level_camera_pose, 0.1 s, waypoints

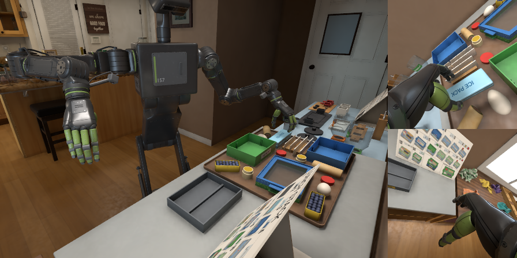R -286 291 534, -2 100 7, 40 7 -91, 96, tips 15 -12 123, 21 106 124, 4 106 125, -13 107 122, -28 104 102. L 457 429 1008, -1 100 0, -73 -1 68, 67, tips 15 -6 124, 24 -88 125, 6 -87 125, -10 -40 67, -21 -39 60. Base. Camera 512, 0 40 92, 100 0 0
R429573384498600507540507409096t500500500i500500500m500500500r500500500l500500500 L614607502499600500427499568067t500500500i500500500m500500500r500500500l500500500 B500500500

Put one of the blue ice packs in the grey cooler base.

L614608502500600501427499569067
